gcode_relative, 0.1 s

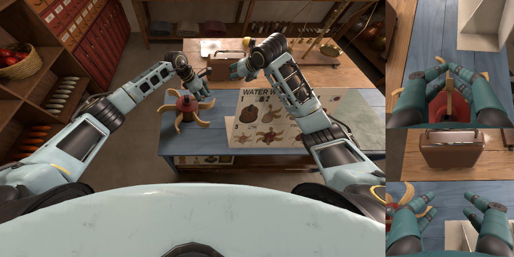R 602 -212 230, 57 1 -82, 0 -100 0, 52, tips 19 -34 131, 19 34 131, -19 35 131, -19 -34 131. L 554 -64 148, 2 -56 -83, -100 -5 1, 0, tips 19 4 130, 19 -9 130, -19 -14 131, -19 15 131. Base. Camera 119 -1 631, 46 0 -89, 0 -100 0

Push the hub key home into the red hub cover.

T1 G91 G1 X-0.7 Y0.1 Z0.0 A0.0 B0.0 C0.0 S52.5
T2 G91 G1 X0.4 Y0.8 Z-0.9
